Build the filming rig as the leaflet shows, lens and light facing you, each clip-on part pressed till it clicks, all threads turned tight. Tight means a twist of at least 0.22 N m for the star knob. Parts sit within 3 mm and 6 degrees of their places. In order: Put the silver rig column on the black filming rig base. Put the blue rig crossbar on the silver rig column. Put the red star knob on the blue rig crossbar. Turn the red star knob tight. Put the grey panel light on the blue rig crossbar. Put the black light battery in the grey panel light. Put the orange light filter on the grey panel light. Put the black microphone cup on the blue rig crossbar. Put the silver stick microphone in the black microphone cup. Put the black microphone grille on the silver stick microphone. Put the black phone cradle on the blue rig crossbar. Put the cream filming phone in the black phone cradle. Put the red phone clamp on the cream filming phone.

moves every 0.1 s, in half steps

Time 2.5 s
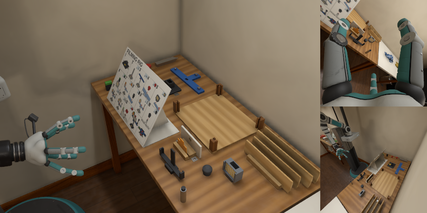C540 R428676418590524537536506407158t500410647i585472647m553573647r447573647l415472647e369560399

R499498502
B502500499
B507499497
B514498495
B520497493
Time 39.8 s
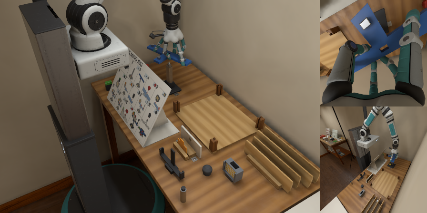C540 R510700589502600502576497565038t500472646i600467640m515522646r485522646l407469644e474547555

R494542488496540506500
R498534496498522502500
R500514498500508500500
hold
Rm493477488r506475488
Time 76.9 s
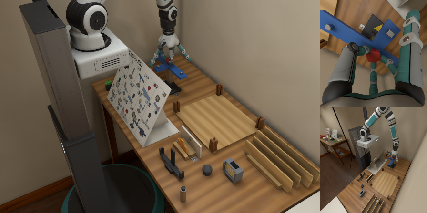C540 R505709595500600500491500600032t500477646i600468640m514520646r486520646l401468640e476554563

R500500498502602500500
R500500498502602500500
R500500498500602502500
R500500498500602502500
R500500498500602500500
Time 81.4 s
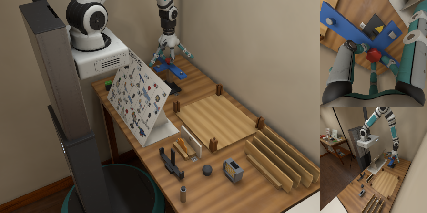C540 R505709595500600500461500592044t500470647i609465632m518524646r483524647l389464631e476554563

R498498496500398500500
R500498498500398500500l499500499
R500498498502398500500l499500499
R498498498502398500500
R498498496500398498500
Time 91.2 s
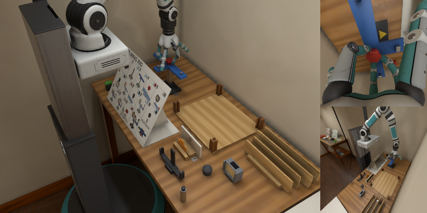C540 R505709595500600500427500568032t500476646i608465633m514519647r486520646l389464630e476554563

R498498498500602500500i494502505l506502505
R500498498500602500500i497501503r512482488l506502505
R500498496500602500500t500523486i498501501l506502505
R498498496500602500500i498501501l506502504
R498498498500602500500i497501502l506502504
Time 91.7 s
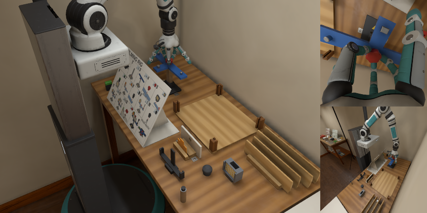C540 R505709595500600500515500599031t500477646i600468640m514519646r487520646l398467638e476554563

R500498498500602500500i495502503l507502504
R500498496500602500500l507502504
R498498496500602500500i496501502l507502504
R498498498500602500500i496501502m485482487l507502503
R500498498500600500500
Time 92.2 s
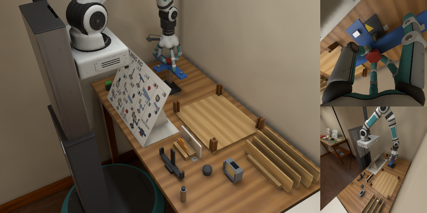C540 R505709595500600500590500544031t500477646i594469643m514519646r487520646l408470644e476554563

R500498496500568500500i496501502r512481488
R498498496502528500500
hold
hold
R500498498500514500500i498501501
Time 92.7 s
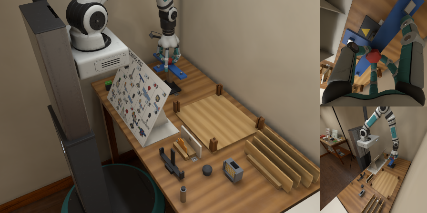C540 R505709595500600501599500514031t500477646i591470645m514519646r486520646l411471645e476554563

R500498498500532500500
R498498496500538500500
R498498496500538500500
R500498498500538500500
R500498498500538502500
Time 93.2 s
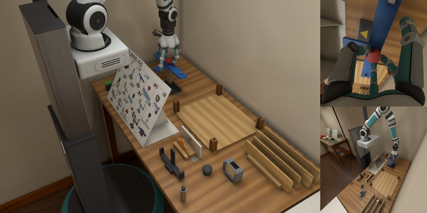C540 R505709595500600500598500481031t500477646i589471645m514519646r487520646l411471645e476554563

R498498496500538500500
R498498496500538500500
R498498498500538500500
R500498498500540500500
R500498498502540500500
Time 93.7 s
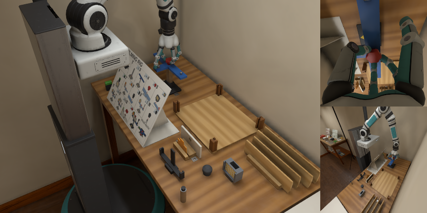C540 R505709595500600500585500447031t500477646i589471645m515518646r487520646l411471645e476554563

R500498498502538500500m484483487r510480488
R500498498500538500500
R500498498500538500500
R500496498500540500500
R500496498500540500500m482484487r509480488
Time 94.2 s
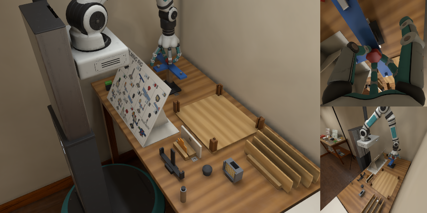C540 R505709594500600500560500420031t500477646i589471645m516518646r488520646l411471645e476554563

R500498498500538500500
R500498498502538500500m481485487r507479489
R500496498502530500500
R500498498500490500500t501523487m479486487r506479489
hold
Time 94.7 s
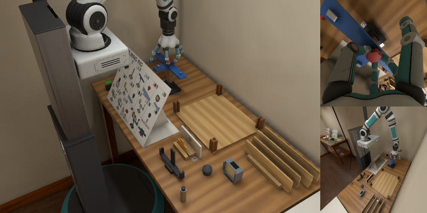C540 R505709595500600500544500410031t500477646i589471645m516518646r489520646l411471645e476554563

hold
hold
hold
R498498496500512500500
R498498496500518500500
R500498498500514500500t501523486r507479488
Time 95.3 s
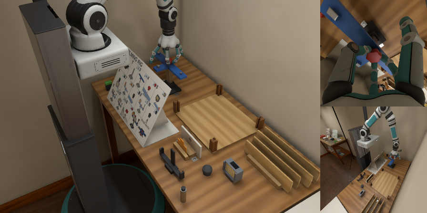C540 R505709595500600500542500409031t500477646i589471645m516518646r488520646l411471645e476554563

R500498498
Rt501523486r505478488
Rt501523487m479486487
Rt501517491m487487491r507485492
Rt500506497m494496497r501494497
R500496498t500499500m500501500r499500500
R500496498r499500500
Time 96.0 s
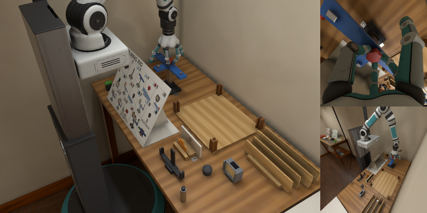C540 R505709595500600500539500408034t500475646i589471645m518518647r488522646l411471645e476554563

R500496496m500501500r499500500
R498496496t500499500
Rt500497500i503499499m501503500r497502500l497499499
Rt500495500i510497495m502505500r496503500l490497495
Ri513496492m501505500r496503500l487496493
Ri511496492r497502500l487496492
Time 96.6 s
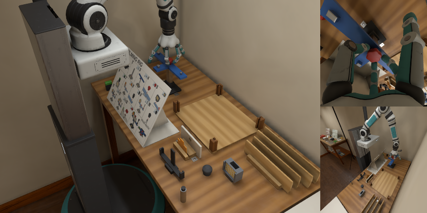C540 R505709594500600500539500408043t500470646i598469641m519523647r484524646l403468641e476554563

R500492496i510496493r498501500l488496492
R502466492502494498500t500498500i511496491m500502500r498501500l490497492
R504442482504488496500r498501500l493498494
R515440452506484494500i505498495
R528454419506480492500l498499498
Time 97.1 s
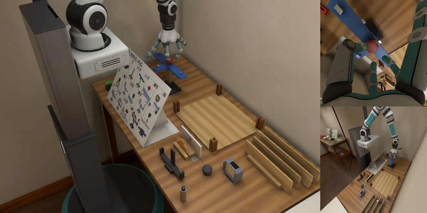C540 R507699590503600502546501411048t500468646i611464631m519526647r481526646l391465633e472546555

R535474401502478492500i502500499
R539492397500478494500i501500499
R545502401498478494500l496499496
R547508401498476494500
R545512399496474494500
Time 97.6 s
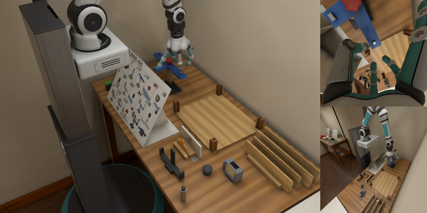C540 R519697563508600505564499423049t500468646i612464629m519526647r481526646l391465633e477542540

R541512397494474494500
R535512395494472494500
R529512395494470494500
R525514393492468494500
R521514391490468494500
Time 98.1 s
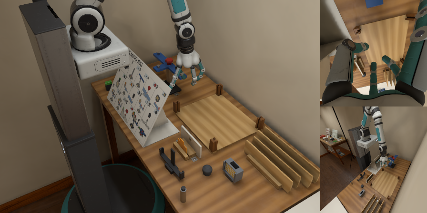C540 R528701535512599503582492444049t500468646i612463629m519526647r481526646l391465633e485544526

R521516391490468496500
R525516393490466494500
R529516393490466494500
R531516395490464494500
R533516395488464496500
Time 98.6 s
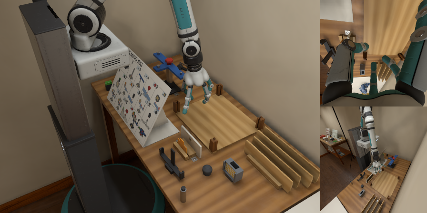C540 R536706507516599499595484474049t500468646i612463629m519526647r481526646l391465633e491548510

R533516395488464496500
R531518395486464496500
R531520395486464496500
R533520397486464498500
R533518397486464498500
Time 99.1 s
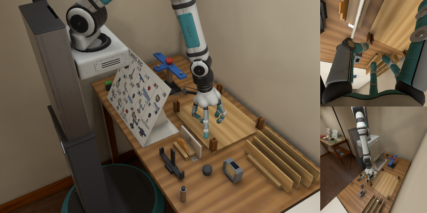C540 R545711479520598493598481509049t500468646i612463629m519526647r481526646l391465633e496556495

R533518397486466498500
R533520397486466500500
R531522397486468500500
R529520401486472498500
R526516417488478498500
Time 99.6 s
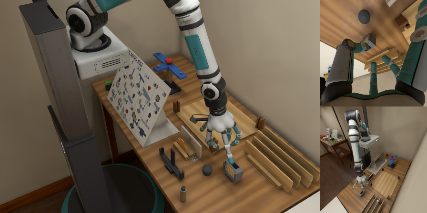C540 R555717451523597488590484541049t500468646i612463629m519526647r481526646l391465633e498567480

R518512437490484500500
R509506466494492500500
R502500490
hold
hold
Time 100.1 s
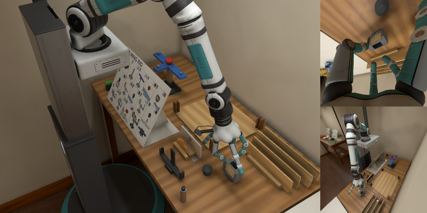C540 R558719442524596486587486548049t500468646i612463629m519526647r481526646l391465633e499571476

hold
hold
R496498504
hold
hold
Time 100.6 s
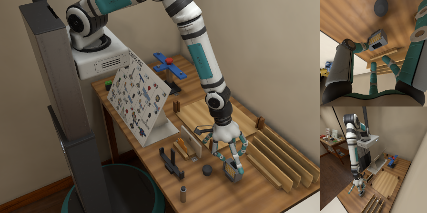C540 R558719442524596486587486548049t500468646i612463629m519526647r481526646l391465633e499571476

R498498502
hold
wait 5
R510522500508498514500
R524546499517498528500
R530556499519498532500
